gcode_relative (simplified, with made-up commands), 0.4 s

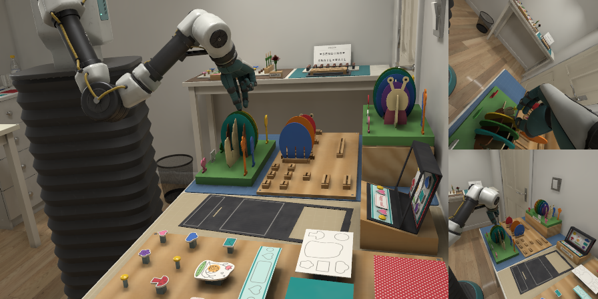R 455 -217 143, 19 -5 -98, 29 96 0, 13, tips 15 33 124, 24 61 126, 6 61 126, -10 40 66, -22 39 60. Base. Camera 445 -1313 383, -4 95 -31, 100 1 -9

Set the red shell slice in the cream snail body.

G91 G1 X17.9 Y8.3 Z6.4 A0.4 B-0.4 C0.7 S13.4
M100 (thumb) -1.3 -0.1 -0.1
